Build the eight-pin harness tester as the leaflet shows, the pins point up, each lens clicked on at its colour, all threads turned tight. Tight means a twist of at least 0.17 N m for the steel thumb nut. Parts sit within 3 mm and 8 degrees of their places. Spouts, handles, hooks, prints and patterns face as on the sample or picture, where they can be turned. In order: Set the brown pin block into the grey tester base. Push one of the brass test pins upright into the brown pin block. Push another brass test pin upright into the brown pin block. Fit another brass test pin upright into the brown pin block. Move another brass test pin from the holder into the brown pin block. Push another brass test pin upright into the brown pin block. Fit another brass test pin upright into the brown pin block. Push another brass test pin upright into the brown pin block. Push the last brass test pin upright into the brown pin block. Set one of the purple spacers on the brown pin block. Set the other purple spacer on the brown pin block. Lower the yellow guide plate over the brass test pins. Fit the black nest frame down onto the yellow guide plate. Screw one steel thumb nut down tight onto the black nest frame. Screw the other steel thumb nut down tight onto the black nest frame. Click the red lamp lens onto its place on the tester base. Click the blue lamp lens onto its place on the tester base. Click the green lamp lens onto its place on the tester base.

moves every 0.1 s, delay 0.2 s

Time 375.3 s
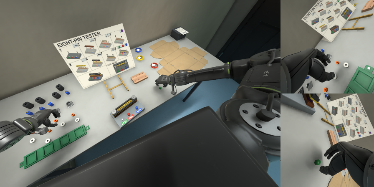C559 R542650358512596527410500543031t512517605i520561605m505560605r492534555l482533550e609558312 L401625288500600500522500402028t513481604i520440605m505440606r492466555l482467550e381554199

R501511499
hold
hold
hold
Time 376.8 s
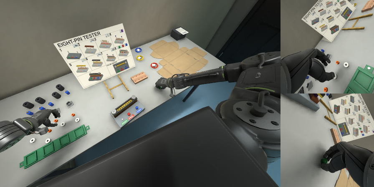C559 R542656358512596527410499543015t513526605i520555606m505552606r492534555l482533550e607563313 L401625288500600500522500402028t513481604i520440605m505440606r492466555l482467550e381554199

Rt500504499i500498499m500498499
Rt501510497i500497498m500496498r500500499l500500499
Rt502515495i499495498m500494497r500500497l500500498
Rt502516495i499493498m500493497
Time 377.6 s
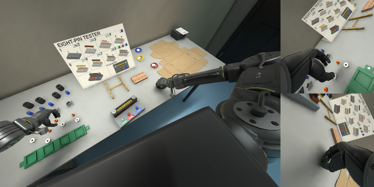C559 R542655358512596527410499543010t513529604i520552605m505551605r492534553l483533548e607562313 L401625288500600500522500402028t513481604i520440605m505440606r492466555l482467550e381554199

R477465474500493500500r500500498l500500498
R466473463500488500500t501511497m500494498r500500498
R459483456500484500500t501513496i499494498r500500498l500500498e491497510
R455489453500481500500t501514495i499493498m499493497r500501498e486501515
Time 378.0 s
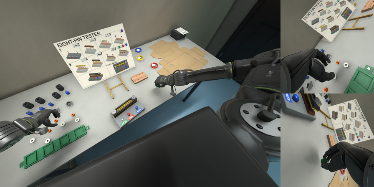C559 R537644353511596528408499539011t513528605i520552606m505551605r492534550l482533545e610557311 L401625288500600500522500402028t513481604i520440605m505440606r492466555l482467550e381554199

R455492453500479500500t501512496i499494498m499494497l500501499e482501519
R455494453500478500500t501513496i499494498m499493497l500501499
R457496453500477500500t500511496r500501499
R457497453499477500500t501512496l500501499
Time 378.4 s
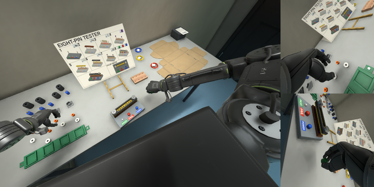C559 R522640337505595530402500517010t513529605i520552605m505551605r492535548l482534544e606557315 L401626288500600500522500402028t513481604i520440605m505440606r492466555l482467550e381554199

R457498454499476500500t501513495i499493498
R457498454499477500500t500511496i499494498m500494497
R456499453500477500500t500512496
R455501452500478501500t501513496i498493498m500493497e447511526
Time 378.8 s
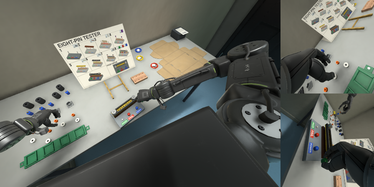C559 R507639322497595530401500490010t513529604i520552605m505551605r492536547l482535543e596560323 L401626288500600500522500402028t513481604i520440605m505440606r492466555l482467550e381554199

R455503452500480501500t500509497i499496498m500495498
R457506454499482501500t500510497
R463509460499486500500t501511496i499494498m500494498
R473513470499491500500t501513496
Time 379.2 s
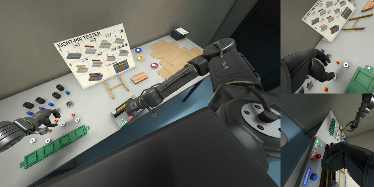C559 R491640306490595528406500465010t513529604i520552605m505551605r492536547l482535543e579564332 L401625288500600500522500402028t513481604i520440605m505440606r492466555l482467550e381554199

R484512481500495500500m500493497
R493508491i499493498
R498503497500499501500t500509498i499495499m500495498
Rt500509497
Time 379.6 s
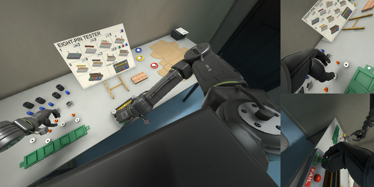C559 R482644296487596526411501455010t513529604i520552605m505551605r492536547l482535543e565570334 L401626288500600500522500402028t513481604i520440605m505440606r492466555l482467550e382554199

hold
hold
hold
hold
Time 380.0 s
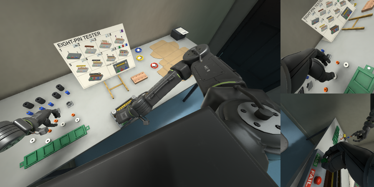C559 R481644295486596526411500455010t513529604i520552605m505551605r492536547l482535543e563571334 L401625288500600500522500402028t513481604i520440605m505440606r492466555l482467550e381554199

R502500500
hold
hold
hold
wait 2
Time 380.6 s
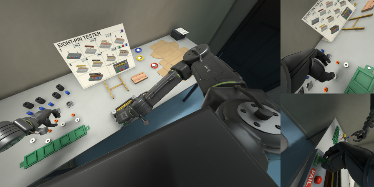C559 R481644296486596526411500455010t513529604i520552605m505551605r492536547l482535543e564571334 L401625288500600500522500402028t513481604i520440605m505440606r492466555l482467550e382554199

hold
R500502501496500501500
R499504503493500501500
R497505504493500501500
R496505503
R496505502
R497504500
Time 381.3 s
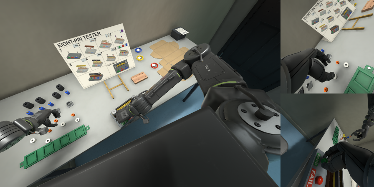C559 R481645296486597521411497455010t513529604i520552605m505551605r492536547l482535543e564571334 L401625288500600500522500402028t513481604i520440605m505440606r492466555l482467550e381554199

R499504500
R501505499
hold
hold
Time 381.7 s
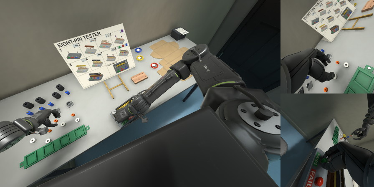C559 R479647297486597519411496455010t513529604i520552605m505551605r492536547l482535543e563571334 L401625288500600500522500402028t513481604i520440605m505440606r492466555l482467550e382554199

hold
hold
Rt500504499i499497499m500497499
R501500500t501500500i500499500m500499500
Rt500499500i500501500m500501500
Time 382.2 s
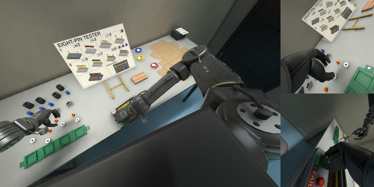C559 R480648297486597519411496455010t513529604i520552605m505551605r492536547l482535543e563572334 L401626288500600500522500402028t513481604i520440605m505440606r492466555l482467550e382554199

Rt500499500i500502500m500502500
Rt500498500i500503500m500503500
Rt500497500i500503500m500503500
R501500499t500497500i500503500m500504500
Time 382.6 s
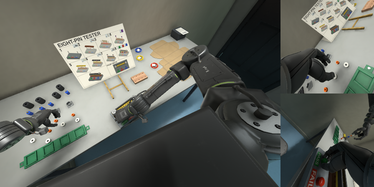C559 R479648297486597519411496455014t513527605i520554606m505553606r492536547l482535543e563572334 L401625288500600500522500402028t513481604i520440605m505440606r492466555l482467550e382554199

Rt500497500i500501500r500500501l500499503
Rm500501500r500498505
Rm501500500l500498505
R501499500499503500500r500499503
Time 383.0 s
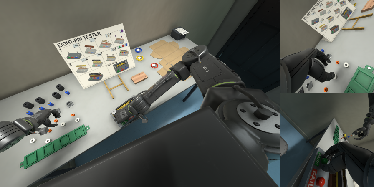C559 R479648297486597519411496455021t513524605i520557606m505557606r492536548l482534544e563572334 L401625288500600500522500402028t513481604i520440605m505440606r492466555l482467550e382554199

R501497500497509499500r500500502l500500502
R500496500496514498500r500500502l501500501
R500495500495518497500l501500501
R499495500494519497500r500500502e501509496
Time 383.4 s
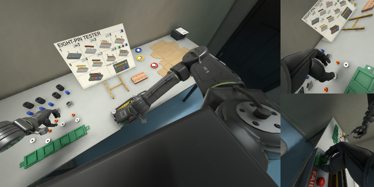C559 R479648297487598518408496460021t513523605i520556606m506556606r492534552l482533548e564573333 L401625288500600500522500402028t513481604i520440605m505440606r492466555l482467550e382554199

R499494500494519497500l500500502
R499494500494519497500r500500502
R500495500495519497500
R500496500496515497500
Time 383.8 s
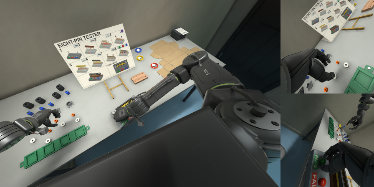C559 R479647297495599513402497481021t513523605i520556606m506556606r492534555l482533549e564577332 L401626288500600500522500402028t513481604i520440605m505440606r492466555l482467550e382554199

R500497500498509498500
hold
hold
hold
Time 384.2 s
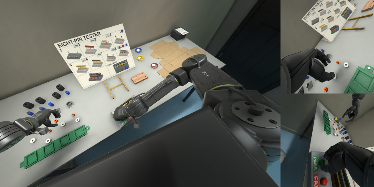C559 R479645297500600509400500498021t513523605i520556606m506556606r492534556l482533550e564579331 L401626288500600500522500402028t513481604i520440605m505440606r492466555l482467550e381554199

Rt500503500i500496500m500496500
Rt500505500i500494500m500494500
Rt500505500i500494500
Rt500505500i500493500m500494500
Ri500497500m500498500
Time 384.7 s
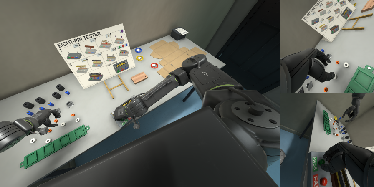C559 R479645297500600509400500498014t513526605i520552606m506552606r492534556l482533550e564580331 L401626288500600500522500402028t513481604i520440605m505440606r492466555l482467550e381554199

Rt501511496i499493497m499494497r500500499l500500499
Rt500502500i500499500m500498500r499500500l501500500
R501502499t501509497i499495498m500494498r500500499l500500499
R501504499t502517493i498491497m500491496r500500498l500500498
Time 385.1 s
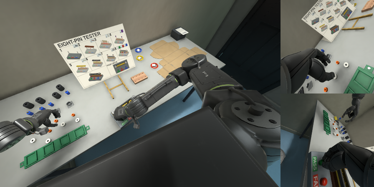C559 R479645297500600509400500498000t513533603i520546604m505547604r492534555l482533550e564580331 L401626288500600500522500402028t513481604i520440605m505440606r492466555l482467550e382554199

R501506499t499498501i500501500m500501500r500500501l500499500
R502507500t499495502i500503501r500500501l500500501
R501508500t499493503
R501510501t500492503m500502501
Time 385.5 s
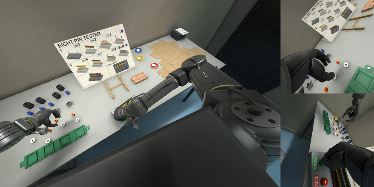C559 R479646297500600509400500498000t513537603i520545605m506544604r492534555l482533549e564580331 L401626288500600500522500402028t513481604i520440605m505440606r492466555l482467550e381554199

R501511501t500491503
R502512502t500490503
R502513502t501489503
Rt501488503i500499500
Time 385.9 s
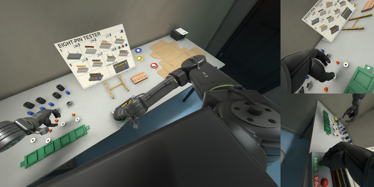C559 R478646297500600510400500497000t512536603i520548606m505547605r492534556l482533550e563580332 L401626288500600501522500402028t513481604i520440605m505440606r492466555l482467550e381554200

Rt501487503
Rt502486504
Rt502485504
Rt502485504
Rt502484504
R502512502t503479504i500504500m500503500
R503507502t503472503i500509500m500509500
R503503502500499500500t504469502
R502500501502494502500
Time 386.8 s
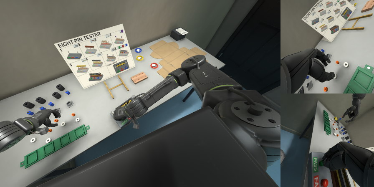C559 R478646297500600510400500497001t512535603i520548605m505548605r492534556l482533550e563580332 L401626288500600501522500402028t513481604i520440605m505440606r492466555l482467550e381554200

R502497499505488502500t499504499i500503500
R502500497507483502500t498513499
R502502497509481502500t497515499e494489506
R502504498509481502500
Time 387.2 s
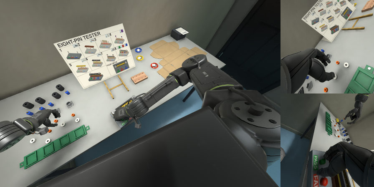C559 R479647297498599513401499489033t515510605i520556605m505556605r492534556l482533550e564580331 L401626288500600500522500402028t513481604i520440605m505440606r492466555l482467550e381554199

R502505499509481502500
R502505499508482502500
R502504499508483502500t500501500
R502503499506488502500
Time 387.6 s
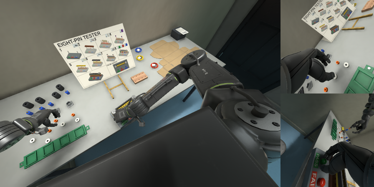C559 R479648297492597522406499467022t512522604i520556605m505556605r492534556l482533550e563576333 L401625288500600500522500402028t513481604i520440605m505440606r492466555l482467550e382554199

hold
hold
Ri501500500
hold
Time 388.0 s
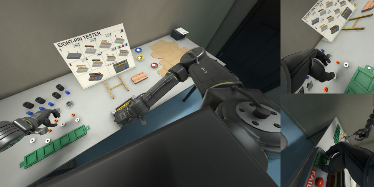C559 R479648297486595527411500454021t512522604i519556605m505556605r492534556l482533550e562574333 L401625288500600500522500402028t513481604i520440605m505440606r492466555l482467550e382554199

Rt500503500i501498500m500497500
Rt500505500i501496500m500495500
hold
Rt500505500i500495500m500495500
Rt500499500i500495500m500495500
Ri500495500m500499500
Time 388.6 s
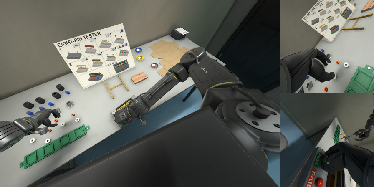C559 R479648297486595527411500454015t512525605i520554605m505552605r492534556l482533550e562574334 L401625288500600500522500402028t513481604i520440605m505440606r492466555l482467550e382554199

Ri500494500
Rt501505499i500498499m500498499
Rt501506499m500497499r500500498l500500499
R503501501l500500498
R502500500r500500498
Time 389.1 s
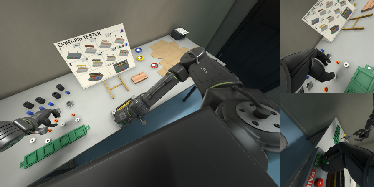C559 R479648297486595527411499454014t512524605i520550606m505550606r492534556l482533550e562574334 L401625288500600500522500402028t513481604i520440605m505440606r492466555l482467550e382554199

R502499500t500504499r500501498
R502498500l501500499
Ri499497499
hold
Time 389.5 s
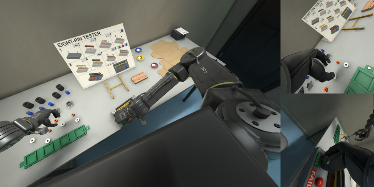C559 R479648297486595527411500455012t513526605i520552605m506550606r492534553l482533548e562574333 L401625288500600500522500402028t513481604i520440605m505440606r492466555l482467550e382554199

hold
Rt500502500i500498500m500498500
Rt500499500i501500500m500499500
Ri500501500m500501500
Rt500498500i500502500m500502500
Rt500497500i500502500m500502499
R501499499t500497500i500503500m500503499
Rt500494500i500506500m500508499r500500501l500500501
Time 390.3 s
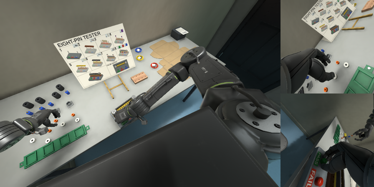C559 R479648297487595527411500455016t512525605i521554606m506553607r492535552l482533548e562573334 L401625288500600500522500402028t513481604i520440605m505440606r492466555l482467550e382554199

Ri499505500m500506500r500500502
hold
Rl500500501
Rr500500501l500500501
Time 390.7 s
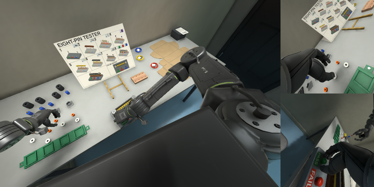C559 R479648297487595527411500455027t512520605i520559606m506559606r492534554l482533549e562573334 L401625288500600500522500402028t513481604i520440605m505440606r492466555l482467550e382554199

hold
R501494500r500499501
R502483502499501500500
R508473509499505500500
R518468520497511501500e528473502
R526470530496517501500
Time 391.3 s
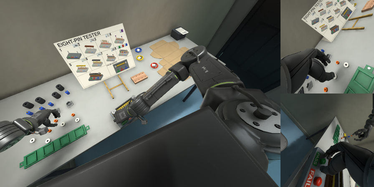C559 R479646297487595527411500455028t512519605i520560606m506560606r492534555l482533550e562572334 L401625288500600500522500402028t513481604i520440605m505440606r492466555l482467550e382554199

R531475535495521501500
R531481535495522501500
R530486534495523501500
R528490531495523501500
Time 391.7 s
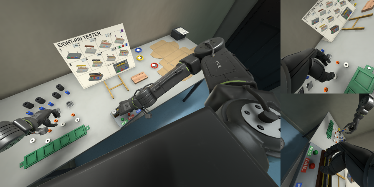C559 R486636306490596524404498471029t512519605i520560606m506560606r492534555l482533550e574564334 L401625288500600500522500402028t513481604i520440605m505440606r492466555l482467550e382554199

R527491530495523501500
R526492528496523501500
R526493527496522501500
R527494526496522501500
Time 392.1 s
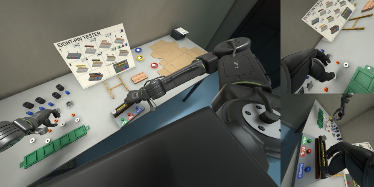C559 R496632317495598520400495498029t512519605i520560606m506560606r492534555l482533550e588561328 L401625288500600500522500402028t513481604i520440605m505440606r492466555l482467550e381554199

R527494524495523502500
R528494523495523502500e521492484
R529494521495523501500e520492484
R530495521496522501500
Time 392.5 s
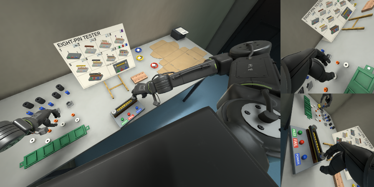C559 R505629326498599515403494524029t512519605i520560606m506560606r492534555l482533550e598559322 L401625288500600500522500402028t513481604i520440605m505440606r492466555l482467550e381554199

R531495520495522501500
R532495521495523501500
R534495521495523501500
R536495523496523501500
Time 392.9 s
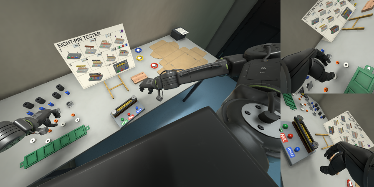C559 R515628334500600510413495550029t512519605i520560606m506560606r492534555l482533550e605557316 L401626288500600500522500402028t513481604i520440605m505440606r492466555l482467550e381554199

R539495524496522501500
R539495524496520501500
R535496521496516501500
R526497515498511500500
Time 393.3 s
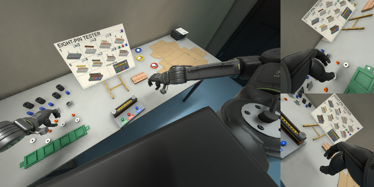C559 R527627341500600504430498571029t512519605i520560606m506560606r492534555l482533550e612555309 L401626288500600500522500402028t513481604i520440605m505440606r492466555l482467550e381554199

R515498508499505500500
hold
hold
R500500499
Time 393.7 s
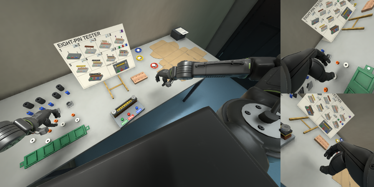C559 R536626348500600500442500581029t512519605i520560606m506560606r492534555l482533550e616553304 L401626288500600500522500402028t513481604i520440605m505440606r492466555l482467550e381554199

hold
R500500499
hold
hold
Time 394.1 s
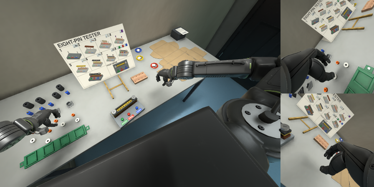C559 R537625348500600500442500581029t512519605i520560606m506560606r492534555l482533550e616553303 L401626288500600500522500402028t513481604i520440605m505440606r492466555l482467550e381554199

hold
hold
hold
hold
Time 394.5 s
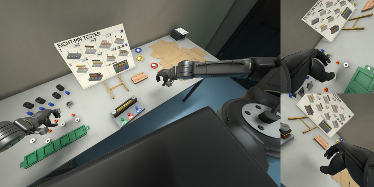C559 R537626348500600500442500581029t512519605i520560606m506560606r492534555l482533550e616553304 L401626288500600500522500402028t513481604i520440605m505440606r492466555l482467550e381554199

done
